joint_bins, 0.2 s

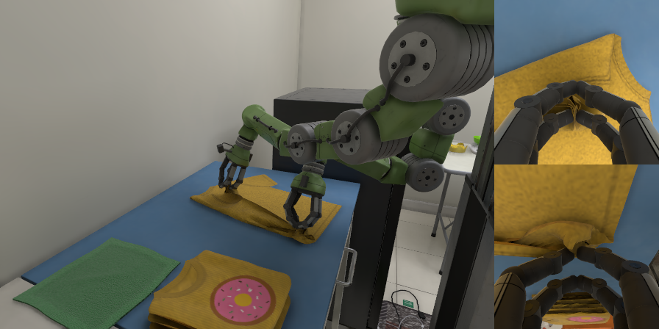R joints -22 -30 27 119 164 121 -4, 335 13 47, 7 50 -87, -99 14 0, 0, tips 18 -9 143, 18 7 143, -18 5 143, -18 -5 143. L joints -39 38 22 38 120 110 -35, 632 -105 67, 34 24 -91, 77 -62 12, 0, tips 18 4 147, 18 -5 148, -18 -9 145, -18 7 144. Torso joints 697. Base. Camera 161 702 488, 41 -84 -35, -90 -43 -1

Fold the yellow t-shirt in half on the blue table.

129 126 129 127 130 126 128 0 128 128 128 128 128 128 128 128 128 128 128 128 125 131 122 122 130 117 133 0 128 128 128 128 128 128 128 128 128 128 128 128 128 128 128 128
